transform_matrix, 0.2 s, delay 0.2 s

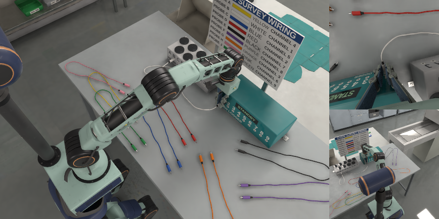R 638 -98 55, -2 0 -100, 0 100 0, 10. Base. Camera -9 -526 1134, 33 43 -84, 78 -63 -2
matrix: -1.000 0.003 -0.016 0.638 0.003 1.000 -0.001 -0.098 0.016 -0.001 -1.000 0.055; gripper: 0.010
base: 0.000 0.000 0.000

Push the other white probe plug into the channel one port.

matrix: -1.000 0.004 0.005 0.645 0.004 1.000 -0.002 -0.098 -0.005 -0.002 -1.000 0.055; gripper: 0.000
